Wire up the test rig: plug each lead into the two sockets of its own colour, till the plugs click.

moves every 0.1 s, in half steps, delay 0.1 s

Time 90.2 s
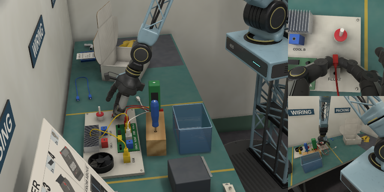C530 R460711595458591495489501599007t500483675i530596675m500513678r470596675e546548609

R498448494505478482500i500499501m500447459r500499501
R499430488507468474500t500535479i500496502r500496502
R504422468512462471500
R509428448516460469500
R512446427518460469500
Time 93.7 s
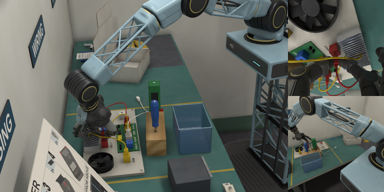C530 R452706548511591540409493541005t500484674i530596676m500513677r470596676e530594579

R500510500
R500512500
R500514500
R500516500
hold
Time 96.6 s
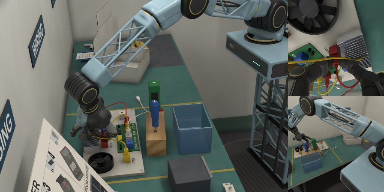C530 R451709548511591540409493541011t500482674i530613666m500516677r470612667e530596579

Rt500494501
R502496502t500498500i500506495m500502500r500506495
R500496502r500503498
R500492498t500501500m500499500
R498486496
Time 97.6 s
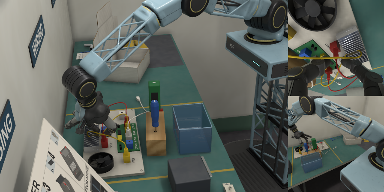C530 R451701546512591540411493544023t500476676i530625657m500522678r470625657e531594579

R498448544492544504500
R497452564492552504500
R494466578492554504500
R492482588492556504500
R491490592494556506500
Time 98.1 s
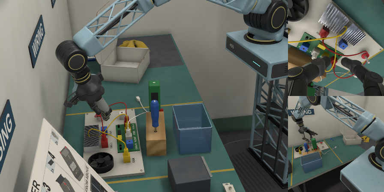C530 R450691561523594525438494578022t500476676i530625657m500522678r470625657e529581590

R491498592494556508500
R492504588496556508500
R492506588496556508500
R487510589498556508500
R486510587497554510500
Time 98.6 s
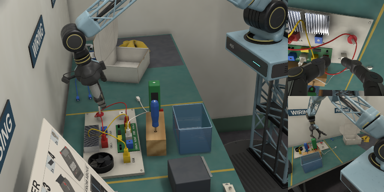C530 R448691585525597507487496599022t500476676i530625657m500522678r470625657e529569604

R482512587499554510500
R480510585499556510500
R476512585501556510500
R472512585501554510500
R470514583503554510500
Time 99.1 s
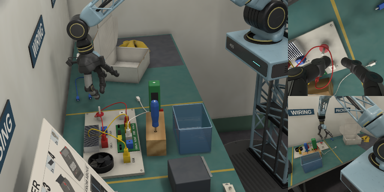C530 R442695610515599495543498590022t500476676i530625657m500522678r470625657e528563616

R468514582504556508500
R468514580506556508500
R464516580506554508500
R464518578508554508500
R464522578508554506500
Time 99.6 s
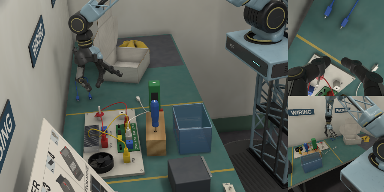C530 R434699630506600494579499561022t500476676i530625657m500522678r470625657e525565619

R468524572508552506500
R475526561508546506500
R482526545508538504500
R489522527506524502500
R493518512502514502500
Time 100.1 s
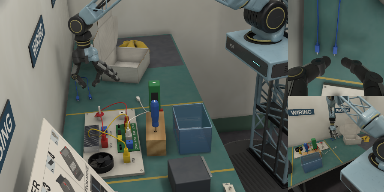C530 R427706646501600499598500522022t500476676i530625657m500522678r470625657e519572620

R498508506
R502502502502502500500
hold
R500500498
R500502500
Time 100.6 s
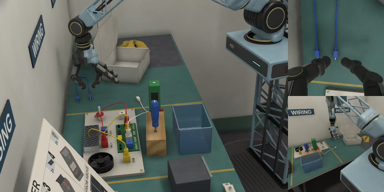C530 R426707647500600500598500518022t500476676i530625657m500522678r470625657e518574619

R500510500
R502520498
R500530498
R500536500
R500536500
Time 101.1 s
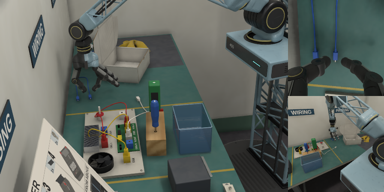C530 R426712647500600500598500518022t500476676i530625657m500522678r470625657e517576619

R502534500500498500500
R502526500
R500516500
R500506500
hold
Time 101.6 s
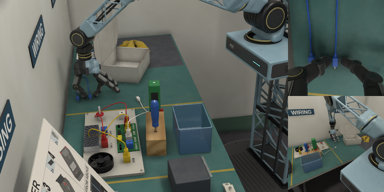C530 R427719647500600500598500519022t500476676i530625657m500522678r470625657e515580619

Rt500501500m500499500
R500502500t500505500m500495500
hold
Rm500495500
Rt500505500m500495500
Rt500505500m500495500
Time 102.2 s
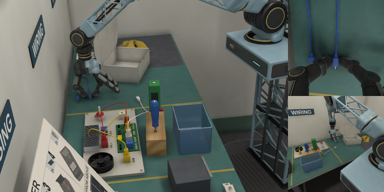C530 R426719647500600500598500519013t500480676i530625657m500516678r470625657e515580619

Rt500505500m500495500
R502504500t500502499i500499501m500497498
Rt500505498i500495504m500491496r500497503
Rt500509496i500493506m500486494r500493506
Ri500493506m500486494r500491508
Rt500510496i500492506r500492506
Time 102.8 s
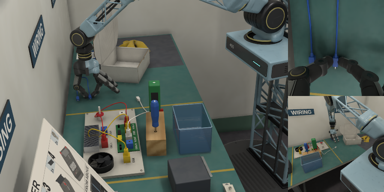C530 R426719647500600500598500519008t500482676i530621660m500513678r470622659e515580619

R502504500i500492506r500492506
Ri500492506r500493505
R502506500i500492505
Ri500492505
Ri500493504r500501499
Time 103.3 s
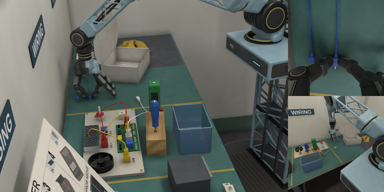C530 R426719647500600500598500519008t500482675i530609669m500513677r470607671e515580619

Ri500493504
hold
hold
R506494498498494498500i500497501
R512480495498488498500
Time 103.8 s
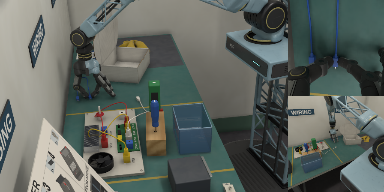C530 R427719647500600500598500519008t500482675i530600674m500513677r470603674e515580619

R529462483496476500500i500497501
R550454470494466498500i500497501
R568460459492460496500
R575472452492458496500e541438512
R579480448494456496500e540444510
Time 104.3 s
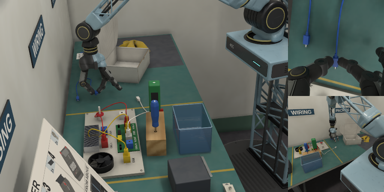C530 R437711641501600496591501542008t500482675i530595676m500513677r470603674e522568621

R583484448494456494500
R581490446494456492500
R579492444494456492500
R579494442494456492500
R577494440494458492500
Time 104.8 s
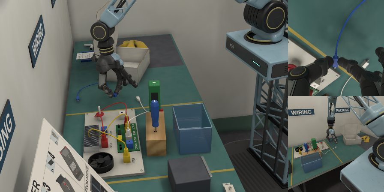C530 R458707626508599492566500575008t500482675i530595676m500513677r470603674e532555622

R571494434494458492500
R564494427497456490500
R542496418497456490500
R518500417498460492500
R487504431498466492500
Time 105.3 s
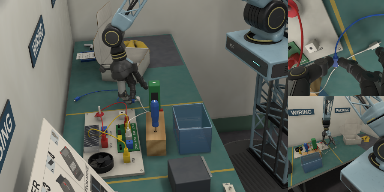C530 R475706607518598494531500595008t500482675i530595676m500513677r470603674e539551617

R466502450498472494500
R465502472498480496500
R475502485498488498500
hold
R496500500
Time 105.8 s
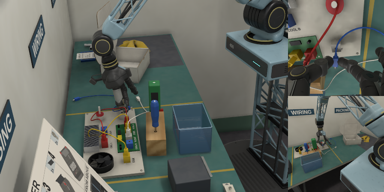C530 R470706595524597498508500600008t500482675i530595676m500513677r470603674e534558612

R500500500500500500500
R500500500
hold
R502502502
R502506500
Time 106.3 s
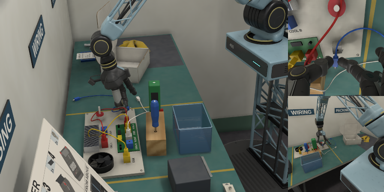C530 R469706595524597498507500600008t500482675i530595676m500513677r470603674e534558612

R500512500
R500514500
R502514500
R504512500
R504512498501500490500
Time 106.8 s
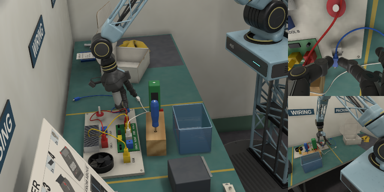C530 R469709595524597498507500600008t500483675i530595676m500513677r470603674e533560611

R504514498499500480500
R502516500497500474500
R502514502498500470500
R498516502498498470500
R496516500499498474500
